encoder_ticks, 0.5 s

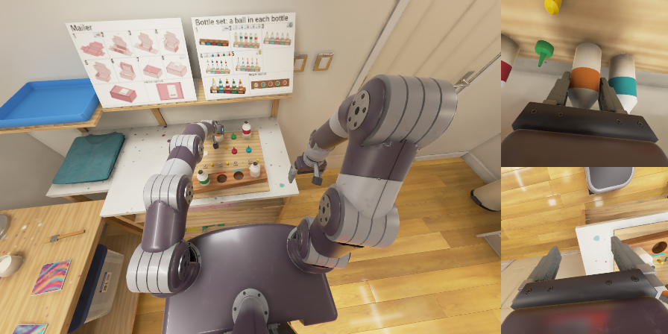R joints 16 6 18 129 0 28 -16, 320 -263 202, 0 0 -100, 0 100 0, 94. L joints -8 70 17 40 1 12 -1, 749 91 81, 65 -10 -76, 14 99 0, 52. Torso joints 787. Base. Camera 13 -10 799, 54 -7 -84, -13 -99 0
2231,2112,2252,3511,2049,2366,1864,94,1957,2850,2237,2500,2063,2188,2032,52,787,0,0,2048

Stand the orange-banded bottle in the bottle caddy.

2231,2105,2273,3500,2049,2362,1864,94,1980,2515,2407,2864,2055,1993,2039,40,790,0,0,2048
